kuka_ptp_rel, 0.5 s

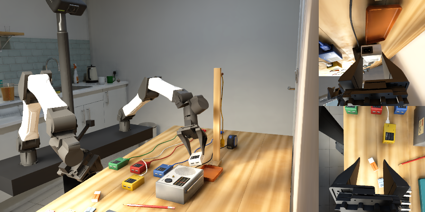R joints -15 34 86 72 59 68, 429 -275 116, -4 54 -84, 100 6 -1, 62. L joints 16 57 47 41 65 -54, 639 94 86, 39 -54 -74, 92 29 27, 50. Camera 1178 -930 503, -57 80 -18, 82 57 -2

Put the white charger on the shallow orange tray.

L: PTP_REL {A1 -0.47, A2 5.04, A3 -7.83, A4 2.78, A5 0.38, A6 -0.02}
L: GRIP(39.6)
